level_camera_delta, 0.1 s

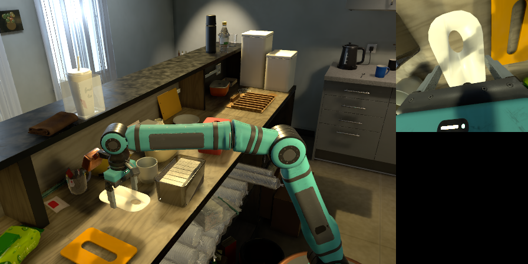R -270 667 895, 0 100 0, -48 0 -88, 101. Base. Camera 774, -1 43 90, 100 2 0

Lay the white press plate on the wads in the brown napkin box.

R514467512500510500494 B500500500
